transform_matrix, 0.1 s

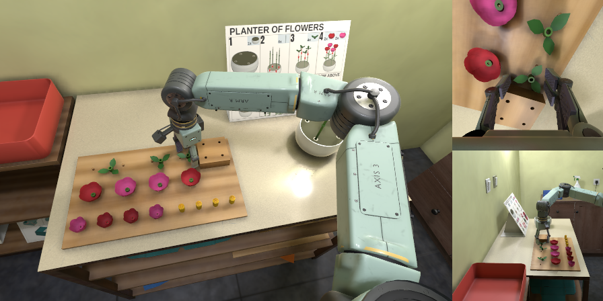R 627 330 35, 0 0 -100, 77 64 0, 64. Base. Camera 229 197 629, 59 3 -81, 13 -99 6
matrix: -0.636 0.772 0.001 0.627 0.772 0.636 0.002 0.330 0.001 0.002 -1.000 0.035; gripper: 0.064
base: 0.000 0.000 0.000

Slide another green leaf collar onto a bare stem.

matrix: -0.635 0.772 0.001 0.627 0.772 0.635 0.002 0.330 0.001 0.002 -1.000 0.035; gripper: 0.049
